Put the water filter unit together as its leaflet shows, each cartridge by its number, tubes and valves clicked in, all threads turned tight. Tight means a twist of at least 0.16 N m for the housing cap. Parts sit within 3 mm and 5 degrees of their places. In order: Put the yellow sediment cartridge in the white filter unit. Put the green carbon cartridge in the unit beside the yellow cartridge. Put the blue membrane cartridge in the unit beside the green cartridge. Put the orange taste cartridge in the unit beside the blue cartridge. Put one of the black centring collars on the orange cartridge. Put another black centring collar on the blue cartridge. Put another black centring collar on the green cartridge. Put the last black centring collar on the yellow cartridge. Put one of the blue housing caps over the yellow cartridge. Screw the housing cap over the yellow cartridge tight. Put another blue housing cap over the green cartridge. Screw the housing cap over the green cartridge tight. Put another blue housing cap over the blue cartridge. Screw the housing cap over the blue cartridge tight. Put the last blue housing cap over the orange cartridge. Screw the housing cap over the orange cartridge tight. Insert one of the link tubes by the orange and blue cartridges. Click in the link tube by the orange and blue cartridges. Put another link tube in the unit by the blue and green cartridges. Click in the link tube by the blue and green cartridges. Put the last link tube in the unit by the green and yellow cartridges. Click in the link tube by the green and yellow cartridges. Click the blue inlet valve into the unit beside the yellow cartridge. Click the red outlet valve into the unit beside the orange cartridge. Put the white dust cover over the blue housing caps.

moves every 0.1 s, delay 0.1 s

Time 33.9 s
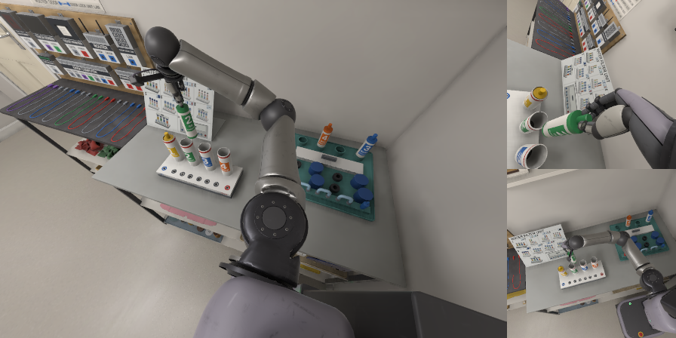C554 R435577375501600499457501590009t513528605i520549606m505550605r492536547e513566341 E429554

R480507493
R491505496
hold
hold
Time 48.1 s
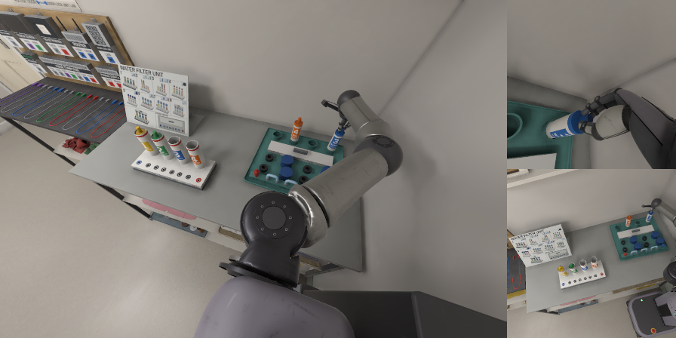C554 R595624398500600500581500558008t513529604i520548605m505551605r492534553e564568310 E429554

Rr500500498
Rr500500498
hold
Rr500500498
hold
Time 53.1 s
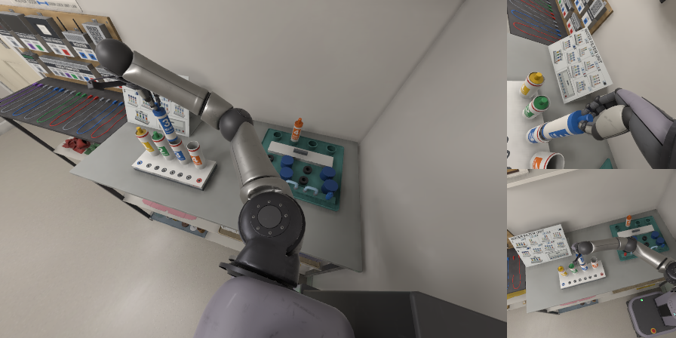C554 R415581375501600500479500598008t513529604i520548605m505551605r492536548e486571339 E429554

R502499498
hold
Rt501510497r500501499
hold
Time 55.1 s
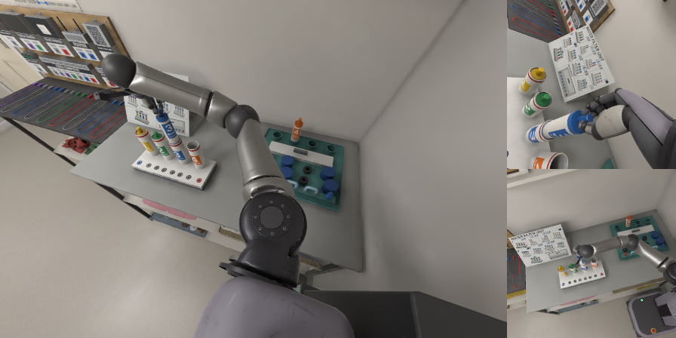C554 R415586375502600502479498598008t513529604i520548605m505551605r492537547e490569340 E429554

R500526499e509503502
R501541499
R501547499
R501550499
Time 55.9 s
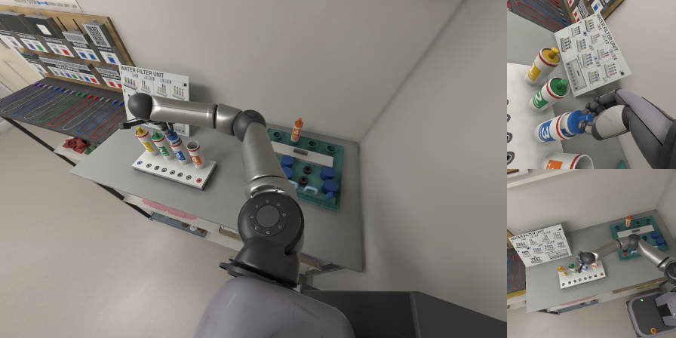C554 R415611375502600502479498598008t513529604i520548605m505550605r492537547e495574340 E429554

R501514498
R500507498m500492496
hold
hold
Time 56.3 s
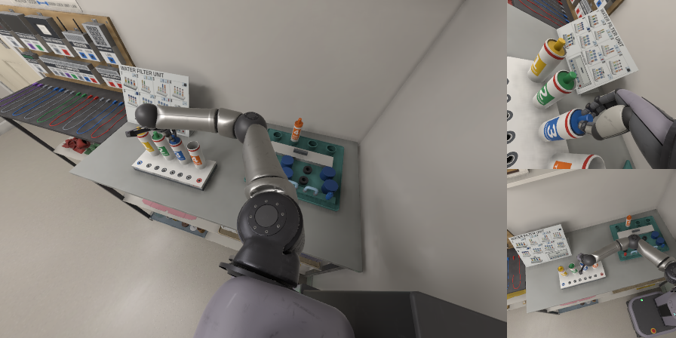C554 R415617375502600502479498598008t513529604i520548605m505550605r492537547e495576340 E429554

hold
Rt500508498i499497499m500495498
Rt500503499i500499499m500498499
Rt500499500i500501500m500501500
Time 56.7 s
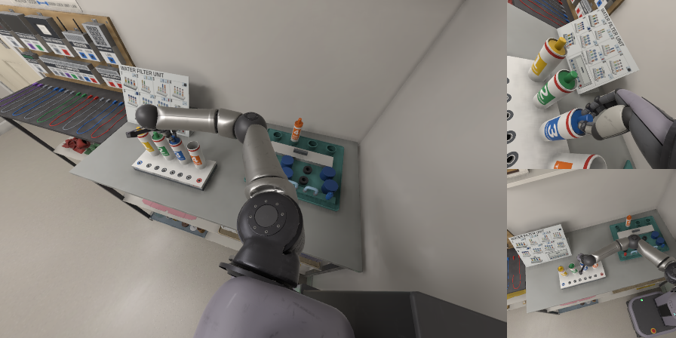C554 R415618375502600502479498598008t513528604i520548605m505550605r492537547e495576340 E429554

Rt500498500i500502500m500502500
Rt500497500i500504500m500503500
Rt500496500i500505500m500504500
Rt500495500i500507500m500505500r500499504
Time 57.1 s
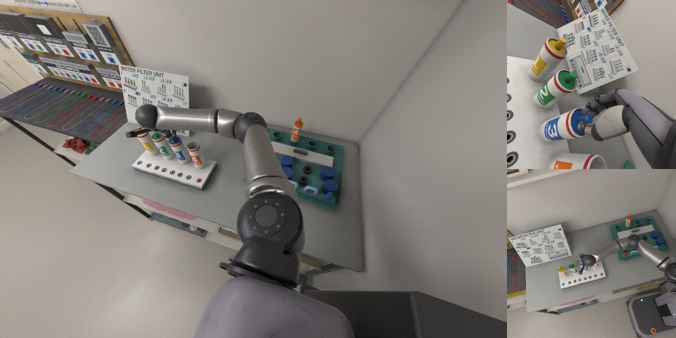C554 R415617375502600502479498598013t513526605i520550605m506553605r492537547e495576340 E429554

Rr500497505
Rr500498506
Ri500502500r500499505
R500498499
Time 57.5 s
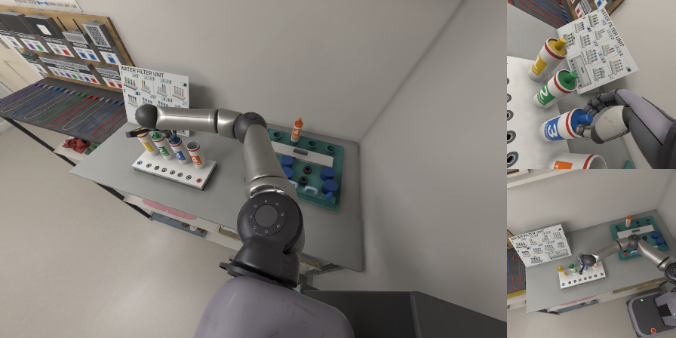C554 R415617375502600502479498598023t513521604i520556605m506557605r492534551e495576340 E429554

R500490499r500500502
R501481499t500498500i500502500m500502500r500500501
R503477500e502498500
R508478501
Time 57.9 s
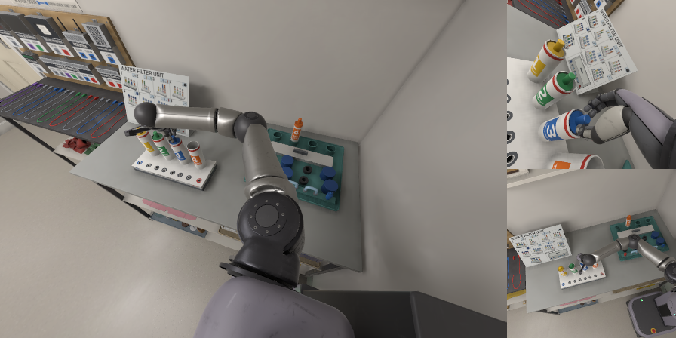C554 R415615375502600502479498598024t513521604i520558605m506558605r492534555e495575340 E429554

R520483505500501499500
R533487509500503499500
R548490513500506500500
R558493515500509500500
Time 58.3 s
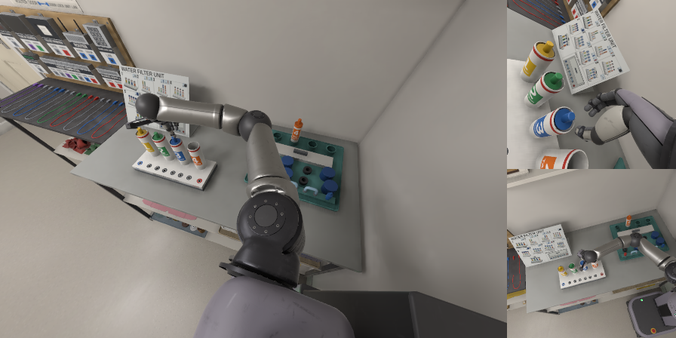C554 R421610377502600502480498598027t513519604i520559605m506559605r492534555e500574341 E429554

R564496516500511500500
R566498517500512500500
R566499518500513500500
R566500518500514500500
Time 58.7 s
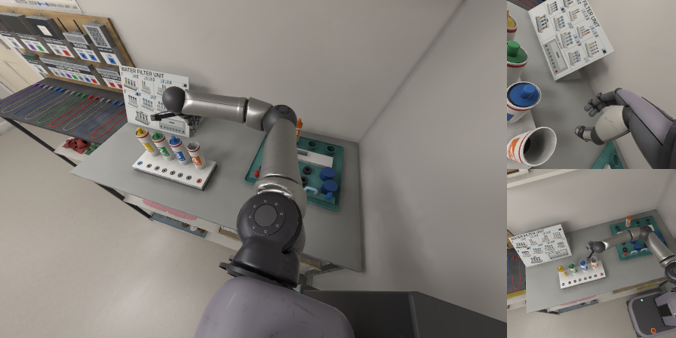C554 R441608383502600502491498600028t513519604i520559605m506559605r492534555e517570340 E429554

R567501518499514500500
R567501517499515500500
R566501517500515500500
R566501517500516500500
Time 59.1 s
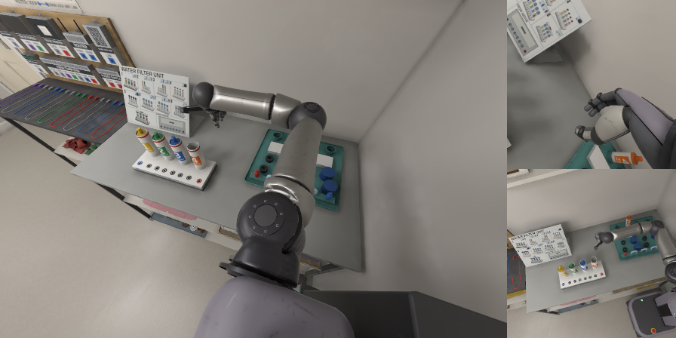C554 R464608389502600501508499600028t513519604i520559605m506559605r492534555e533565336 E429554

R566502518500516500500
R566502518500516500500
R566502518500516501500
R566502518500516501500
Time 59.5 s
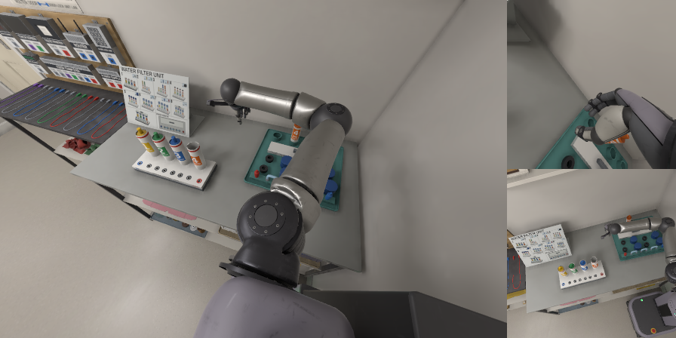C554 R487609396502600501527499596028t513519604i520559605m506559605r492534555e544562330 E429554

R566502518500515500500e517492485
R566502518500515500500
R566502518500514500500
R566502518500514500500
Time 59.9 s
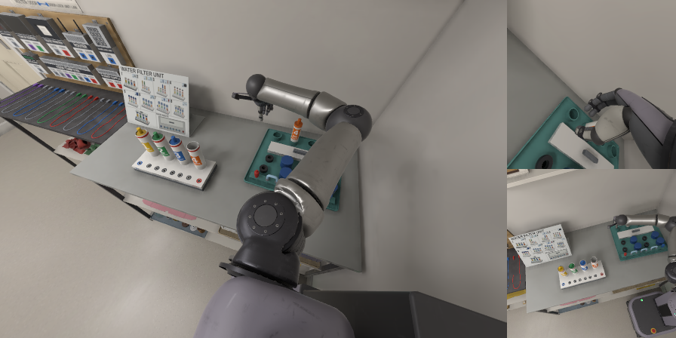C554 R510610403501600500544499590028t513519604i520559605m506559605r492534555e550559324 E429554

R565503518500512500500
R564504517500512500500
R561505516501510500500
R554507514501508500500
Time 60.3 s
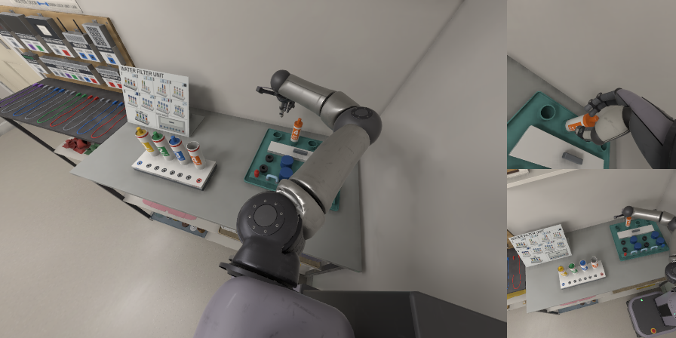C554 R533611409500600500557500582028t513519604i520559605m506559605r492534555e553559322 E429554

R541510511
R527511507
R513508504500501499500
R505504501
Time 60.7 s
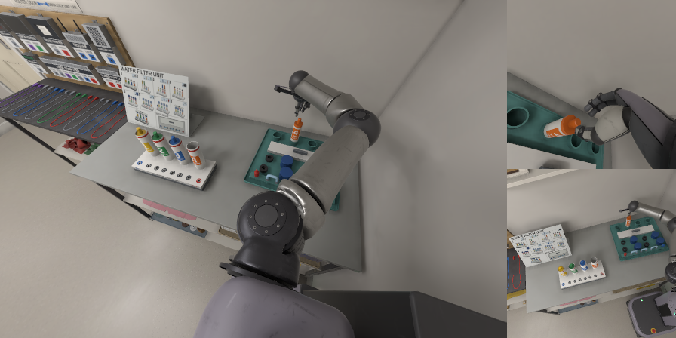C554 R549615414500600500563500578028t513519604i520559605m506559605r492534555e553560322 E429554

hold
hold
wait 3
R497499499
hold
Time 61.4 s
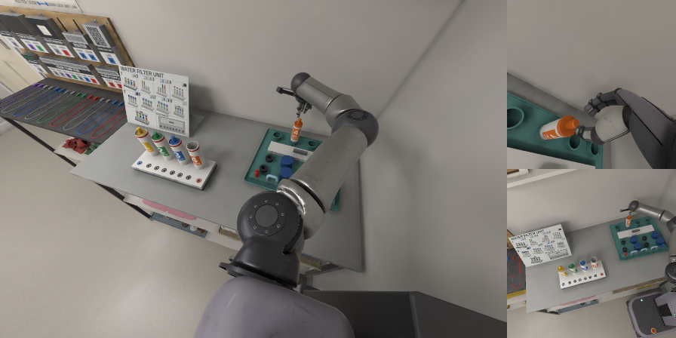C554 R551616414501600500563500577028t513519604i520559605m506559605r492534555e553561322 E429554

hold
hold
hold
R499506499
R500512498500500501500
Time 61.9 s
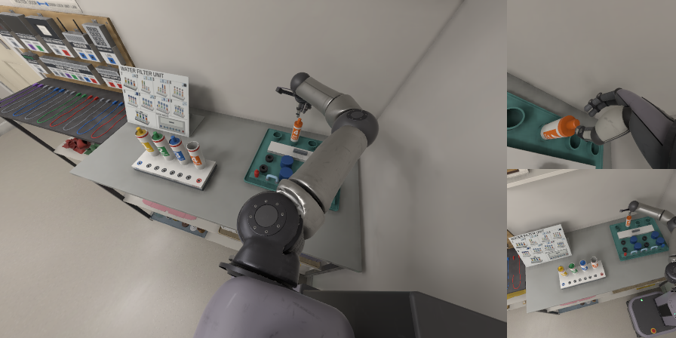C554 R550616414501600500563500577028t513519604i520559605m506559605r492534555e553561322 E429554

R500517498
R499517499
R499516499
R498515499
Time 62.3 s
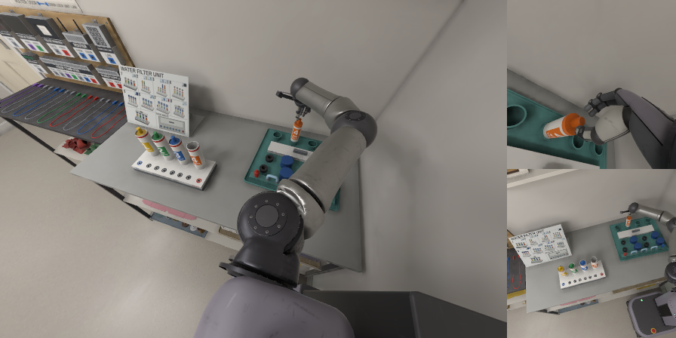C554 R550621414500600500563500577028t513519604i520559605m506559605r492534555e552562323 E429554

R499510499
hold
hold
Rt500505500i500497500m500496500
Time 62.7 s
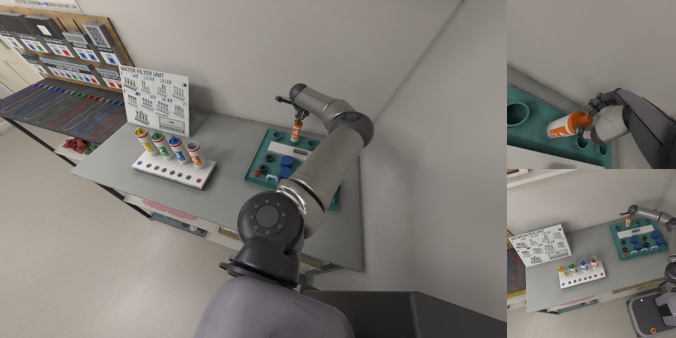C554 R550625414500600500563500577028t513519604i520559605m506559605r492534555e552563323 E429554

Ri500496500m500495500
Rt500505500m500495500
Rt500504500i500496500m500495500
Rt500504500i500496500m500495500
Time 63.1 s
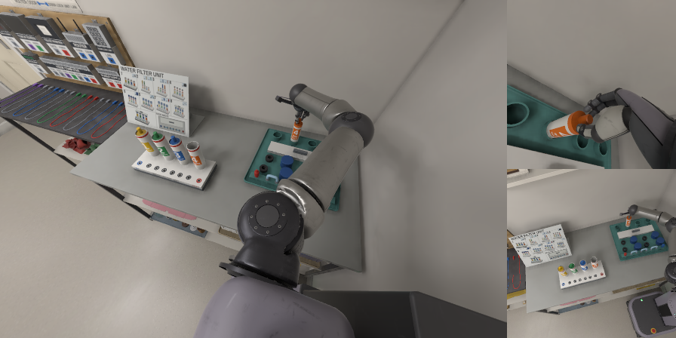C554 R550625414500600500563500577019t513524604i520556605m506555605r492534555e552563323 E429554

Rt500504500m500495500
Rt500504500i499496500m500495500
Rt500499500i499496501m500499500
Ri500496500
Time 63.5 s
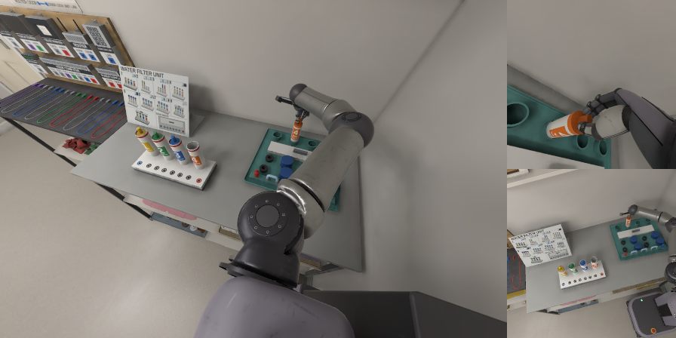C554 R550625414500600500563500577012t513527605i520552605m506551606r492534555e552563323 E429554

Ri500495500
Ri500494499
Ri500495500
Rt500505499i500499499m500497499
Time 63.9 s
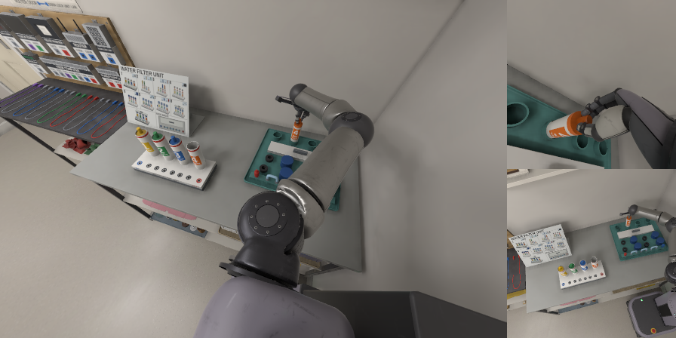C554 R550625414500600500563500577012t513525605i520547606m506551606r492534555e552563323 E429554

Rt500509498i499499499m499496498r500500499
Rt500508498i499501499r500500498
Ri499499499
Rt500507498i500498499m500496498r500500498
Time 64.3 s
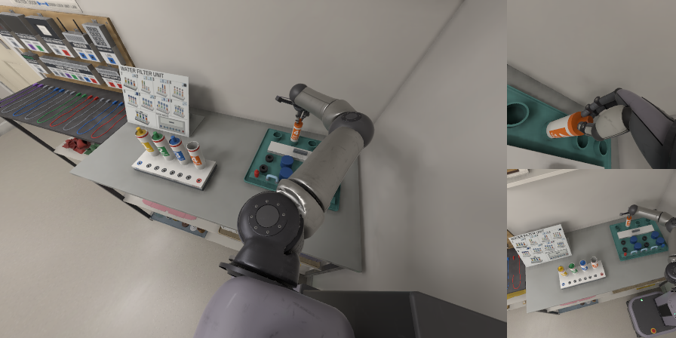C554 R550625414500600500563500577009t513527604i520546605m505550605r492534554e552563323 E429554

Rt500507498i500497499m500495498r500500498
Rr500500498
Rr500500498
hold
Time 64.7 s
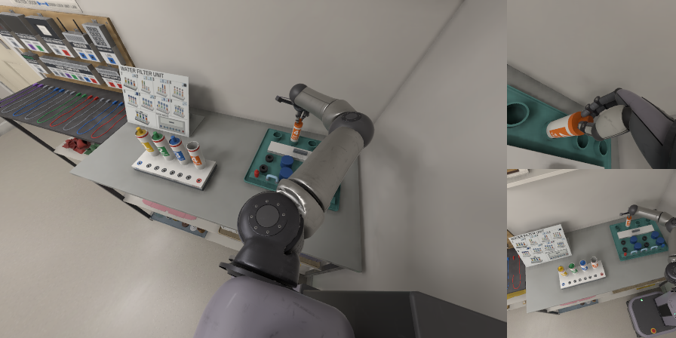C554 R550625414500600500563500577008t513528604i520545604m505550605r492534551e552563323 E429554

R499494499i499499500r500500498
R499485499
R499477499
R498473498i500498499m500494498r500501498
R494473497t500508498
